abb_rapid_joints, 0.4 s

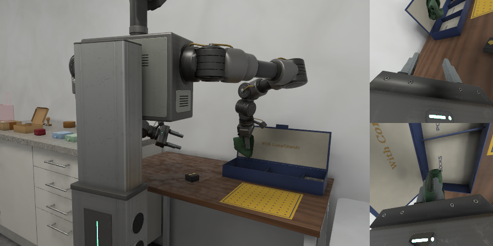R joints 89 42 -107 105 -63 -25 62, 573 -299 150, 38 -3 -93, -93 5 -38, 12. L joints 5 4 -2 113 -66 -29 158, 490 40 153, 52 -79 -33, -67 -13 -73, 60. Torso joints 799. Base. Camera -773 -544 420, 91 40 -12, 41 -91 2
T_ROB_R: MoveAbsJ [88.9,42.2,-107.1,105.0,-63.3,-25.4,62.4], vmax, fine, tool0;
T_ROB_R: g_MoveTo 11.8;
T_ROB_L: MoveAbsJ [5.5,4.4,-1.9,112.6,-66.1,-29.3,157.9], vmax, fine, tool0;
T_ROB_L: g_MoveTo 60.5;
Set_torso [799.3];
Set_base [0.0,0.0,0.0];

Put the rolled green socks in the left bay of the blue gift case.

T_ROB_R: MoveAbsJ [80.6,42.0,-108.7,95.9,-53.2,-30.1,57.1], vmax, fine, tool0;
T_ROB_R: g_MoveTo 6.6;
T_ROB_L: MoveAbsJ [20.9,21.8,-20.8,120.5,-71.3,-35.9,157.9], vmax, fine, tool0;
